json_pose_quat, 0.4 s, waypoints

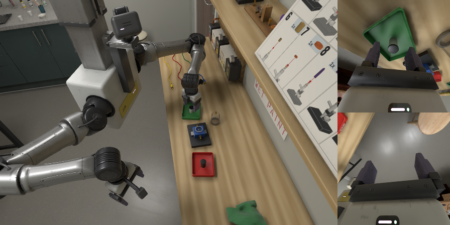R 288 -429 240, 13 9 -99, -19 -98 -11, 94. L 360 161 58, 0 0 -100, 86 -51 0, 62. Base. Camera 579 -699 978, -26 62 -74, 95 29 -9
{"right": {"position": [0.288, -0.429, 0.240], "rotation": [0.049, -0.992, 0.099, -0.062], "gripper": 0.094}, "left": {"position": [0.360, 0.161, 0.058], "rotation": [0.001, 0.868, 0.497, -0.001], "gripper": 0.062}, "base": [0.000, 0.000, 0.000]}

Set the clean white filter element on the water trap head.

{"right": {"position": [0.288, -0.429, 0.241]}, "left": {"position": [0.359, 0.161, 0.038], "rotation": [-0.003, 0.868, 0.497, -0.005], "gripper": 0.042}}
